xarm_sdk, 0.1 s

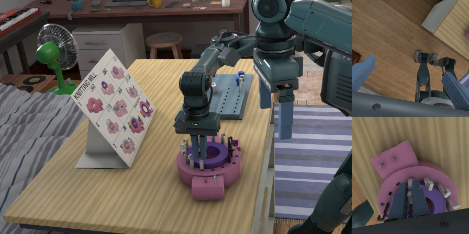R 490 -20 107, 1 1 -100, 92 -40 0, 8. L 387 331 388, 0 0 -100, 0 -100 0, 110. Base. Camera 608 1077 800, -5 -89 -46, -99 11 -10
right.set_servo_cartesian([489.9, -20.3, 107.5, 179.8, -0.6, 66.3])
right.set_gripper_position(62)
left.set_servo_cartesian([387.2, 331.1, 387.6, 180.0, 0.0, 0.0])
left.set_gripper_position(850)
base.move(0.0, 0.0, 0.0)

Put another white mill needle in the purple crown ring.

right.set_servo_cartesian([490.5, -21.1, 104.5, 179.8, -0.6, 66.3])
right.set_gripper_position(41)
base.move(-0.1, 0.0, 0.0)
